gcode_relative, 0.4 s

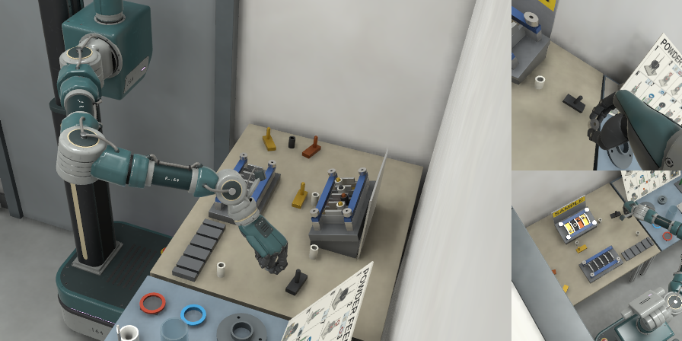R 644 -361 85, 1 0 -100, 98 -21 1, 15, tips 15 30 124, 24 59 125, 6 59 125, -10 41 57, -22 41 52. Base. Camera 909 -1338 1170, -24 74 -63, 94 34 5

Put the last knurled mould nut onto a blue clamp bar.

G91 G1 X-39.3 Y65.8 Z15.0 A0.1 B0.4 C26.4 S0.5
M100 (thumb) -1.3 1.9 -0.3
